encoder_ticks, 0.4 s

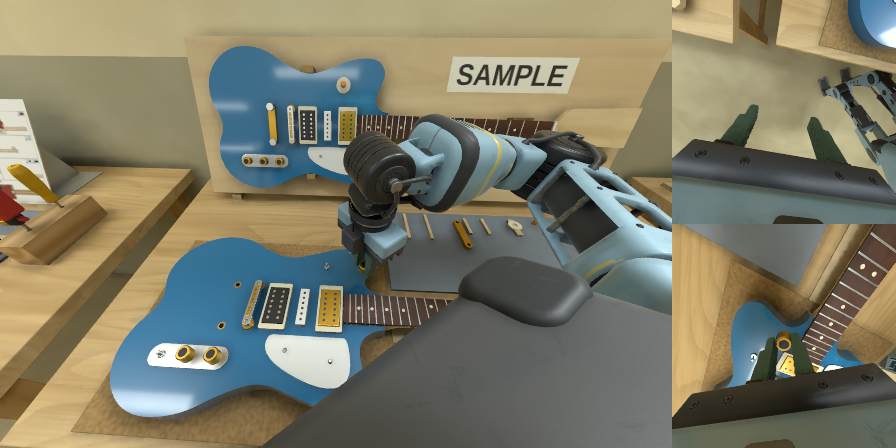R joints 110 55 -76 134 -87 99 -16, 368 -220 947, -1 -1 -100, -100 -7 1, 20. L joints 127 85 -78 126 104 -107 8, 355 400 1031, 0 1 -100, -59 -81 0, 70. Torso joints 397. Base. Head -32 45. Camera 187 -43 1304, 60 -37 -71, -53 -85 0
3303,2678,1182,3571,1055,3176,1871,20,3489,3010,1166,3486,3229,830,2135,70,397,0,0,2048,1685,2560

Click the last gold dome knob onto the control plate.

3325,2414,1148,3446,1031,3179,2045,11,3490,3010,1167,3486,3230,830,2135,69,397,0,0,2048,1686,2560
